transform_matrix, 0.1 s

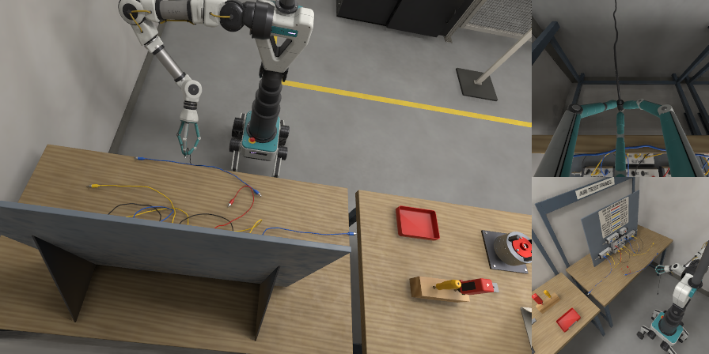R 428 -355 722, 72 0 -69, 34 87 36, 14, tips 0 -12 201, 9 7 198, -14 8 200. Base. Camera 1122 -71 1964, -45 7 -89, -10 99 13
matrix: -0.601 0.337 0.725 0.428 0.493 0.870 0.004 -0.355 -0.629 0.360 -0.689 0.722; gripper: 0.014; thumb: 0.000 -0.012 0.201; index: 0.009 0.007 0.198; middle: -0.014 0.008 0.200
base: 0.000 0.000 0.000

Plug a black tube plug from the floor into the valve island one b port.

matrix: -0.603 0.338 0.723 0.428 0.492 0.870 0.003 -0.355 -0.628 0.358 -0.691 0.747; gripper: 0.000; thumb: 0.000 -0.005 0.199; index: 0.003 -0.002 0.196; middle: -0.014 0.007 0.200
